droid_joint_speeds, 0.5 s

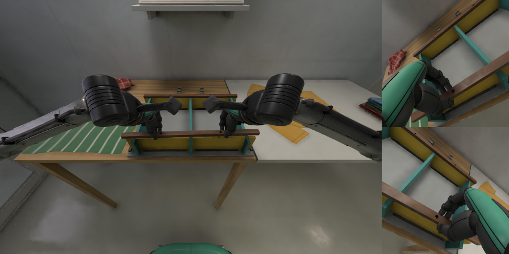R joints 74 51 -56 134 46 -94 69, 477 -113 895, 4 5 -100, 100 1 4, 12, tips 15 32 124, 23 60 125, 6 60 125, -10 43 56, -22 42 51. L joints 77 51 -59 134 47 -95 71, 474 112 893, 3 -4 -100, -100 0 -3, 12, tips 13 -29 125, 22 -56 126, 5 -56 125, -10 -43 56, -22 -42 51. Torso joints 158. Base. Head 0 31. Camera 194 0 1199, 70 0 -71, 0 -100 0

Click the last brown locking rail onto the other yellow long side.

[-0.05, 0.00, -0.03, -0.01, -0.07, 0.04, 0.03, 1.00, 0.000, 0.000, 0.000, 0.000, 0.000, 0.000, 0.000, 0.000, 0.000, 0.000, 0.000, 0.000, 0.000, 0.000, 0.000, -0.03, 0.00, -0.03, -0.04, -0.05, 0.06, -0.04, 1.00, 0.000, 0.000, 0.000, 0.000, 0.000, 0.000, 0.000, 0.000, 0.000, 0.000, 0.000, 0.000, 0.000, 0.000, 0.000, 0.000, 0.000, 0.000, 0.000, 0.00, 0.00]
